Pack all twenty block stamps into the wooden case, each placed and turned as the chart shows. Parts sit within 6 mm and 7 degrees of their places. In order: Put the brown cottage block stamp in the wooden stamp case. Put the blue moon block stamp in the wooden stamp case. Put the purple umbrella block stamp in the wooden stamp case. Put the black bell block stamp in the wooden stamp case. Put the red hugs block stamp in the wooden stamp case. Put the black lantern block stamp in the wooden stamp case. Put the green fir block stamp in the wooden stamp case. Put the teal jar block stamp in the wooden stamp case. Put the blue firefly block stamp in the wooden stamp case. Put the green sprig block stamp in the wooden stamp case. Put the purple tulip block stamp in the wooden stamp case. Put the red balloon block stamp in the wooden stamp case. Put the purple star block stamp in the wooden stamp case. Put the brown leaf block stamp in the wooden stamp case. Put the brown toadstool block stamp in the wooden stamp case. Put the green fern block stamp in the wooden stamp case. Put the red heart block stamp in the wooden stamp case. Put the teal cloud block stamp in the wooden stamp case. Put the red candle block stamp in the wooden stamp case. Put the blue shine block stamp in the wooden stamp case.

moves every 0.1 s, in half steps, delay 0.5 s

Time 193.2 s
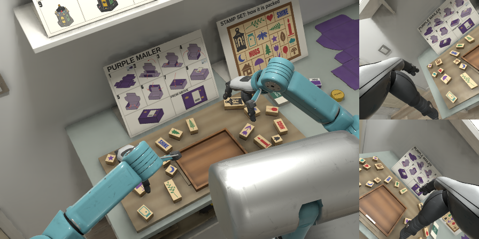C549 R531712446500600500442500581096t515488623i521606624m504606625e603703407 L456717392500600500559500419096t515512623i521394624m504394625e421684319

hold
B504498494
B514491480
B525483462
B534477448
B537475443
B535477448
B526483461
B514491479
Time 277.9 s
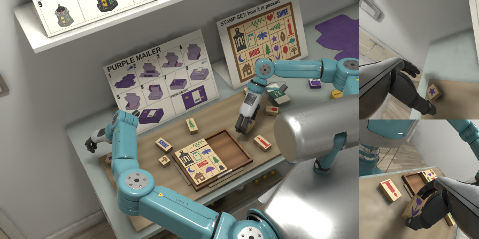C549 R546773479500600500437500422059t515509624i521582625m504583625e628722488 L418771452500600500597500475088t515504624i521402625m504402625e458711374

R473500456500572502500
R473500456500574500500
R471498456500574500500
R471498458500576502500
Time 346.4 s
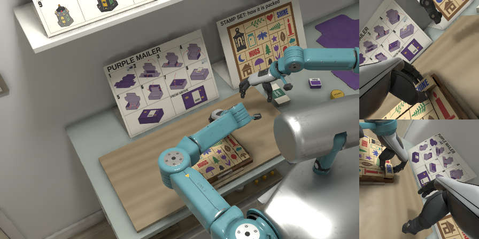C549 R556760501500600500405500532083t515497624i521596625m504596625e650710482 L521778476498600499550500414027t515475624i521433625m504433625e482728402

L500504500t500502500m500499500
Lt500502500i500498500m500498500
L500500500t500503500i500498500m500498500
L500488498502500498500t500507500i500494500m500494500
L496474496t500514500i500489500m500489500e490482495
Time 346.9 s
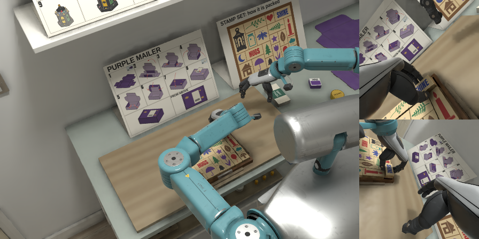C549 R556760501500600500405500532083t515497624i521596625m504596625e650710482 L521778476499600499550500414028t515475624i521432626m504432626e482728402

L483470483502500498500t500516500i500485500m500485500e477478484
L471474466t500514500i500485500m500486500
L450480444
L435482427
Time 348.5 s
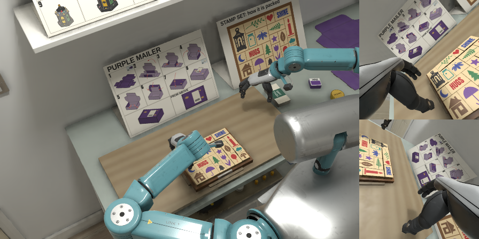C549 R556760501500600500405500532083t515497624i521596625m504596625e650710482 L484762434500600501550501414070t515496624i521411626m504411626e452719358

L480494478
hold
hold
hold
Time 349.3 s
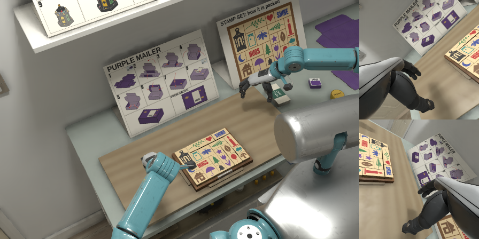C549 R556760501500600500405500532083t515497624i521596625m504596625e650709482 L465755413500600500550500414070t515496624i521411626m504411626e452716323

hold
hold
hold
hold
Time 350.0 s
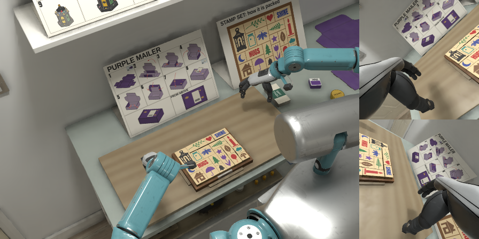C549 R556760501500600500405500532083t515497624i521596625m504596625e650709482 L465755413500600500550500414070t515496624i521411626m504411626e452716324

done
